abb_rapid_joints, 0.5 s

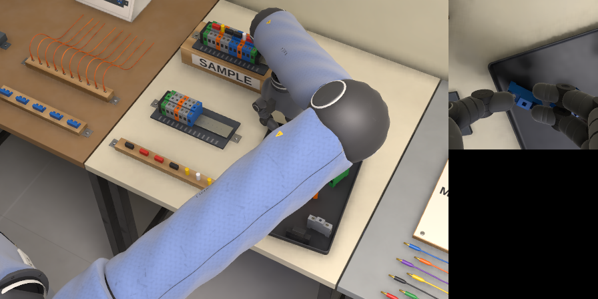R joints 116 16 -126 94 -60 23 -106, 813 -41 866, -1 0 -100, 4 -100 0, 21, tips 0 -23 159, 15 21 160, -15 21 160. Torso joints 573. Base. Camera 27 -706 2181, 40 44 -80, 72 -69 -2
MoveAbsJ [116.4,15.8,-126.2,94.3,-60.3,23.1,-105.7], vmax, fine, tool0;
g_MoveTo 21.2;
Set_thumb [0.0,-22.7,158.6];
Set_index [15.2,20.6,159.8];
Set_middle [-15.2,21.3,160.3];
Set_torso [573.0];
Set_base [0.0,0.0,0.0];

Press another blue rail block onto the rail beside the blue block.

MoveAbsJ [116.1,15.8,-126.2,94.3,-60.1,22.9,-105.7], vmax, fine, tool0;
g_MoveTo 13.6;
Set_thumb [0.0,-18.0,158.2];
Set_index [15.2,16.6,159.8];
Set_middle [-15.2,17.0,159.8];
